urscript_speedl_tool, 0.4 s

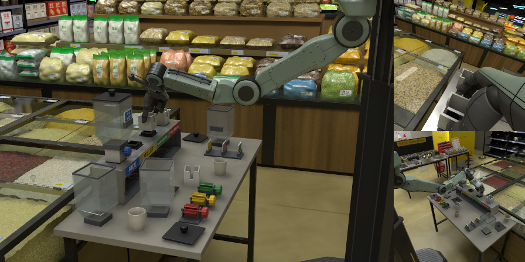R -208 576 1922, -32 94 10, 30 0 95, 52, tips 20 19 149, 31 90 150, 8 90 150, -14 51 68. Base. Camera 1512, 0 32 95, 100 1 0

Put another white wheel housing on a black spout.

speedl(in_tool([-0.010, 0.000, 0.033, 0.01, 0.00, -0.02]), a=5)
rq_move(173)
set_thumb([0.000, 0.000, 0.000])
set_index([0.000, 0.000, 0.000])
set_middle([0.000, 0.000, 0.000])
set_ring([0.000, 0.000, 0.000])
set_base([0.000, 0.000, 0.000])
